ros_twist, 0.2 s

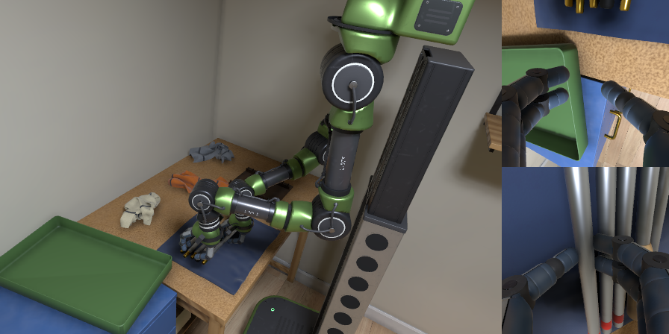R 365 69 26, 42 -6 -91, 90 -12 42, 11, tips 0 -14 145, 12 14 147, -12 14 146. L 394 288 143, 42 -6 -91, -90 13 -43, 30, tips 0 24 146, 12 -23 146, -12 -23 146. Base. Camera 37 956 939, 25 -81 -52, -92 -37 13

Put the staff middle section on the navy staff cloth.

right_twist: {linear: {x: 0.004, y: -0.001, z: 0.005}, angular: {x: 0.00, y: 0.00, z: 0.00}}
right_gripper: {position: 0.013}
right_thumb: {thumb_x: 0.000, thumb_y: -0.069, thumb_z: 0.027}
right_index: {index_x: 0.000, index_y: 0.060, index_z: 0.015}
right_middle: {middle_x: 0.000, middle_y: 0.060, middle_z: 0.015}
left_twist: {linear: {x: 0.000, y: 0.000, z: 0.000}, angular: {x: 0.00, y: 0.00, z: 0.00}}
left_gripper: {position: 0.030}
left_thumb: {thumb_x: 0.000, thumb_y: 0.000, thumb_z: 0.000}
left_index: {index_x: 0.000, index_y: 0.000, index_z: 0.000}
left_middle: {middle_x: 0.000, middle_y: 0.000, middle_z: 0.000}
cmd_vel: {linear: {x: 0.000, y: 0.000}, angular: {z: 0.00}}
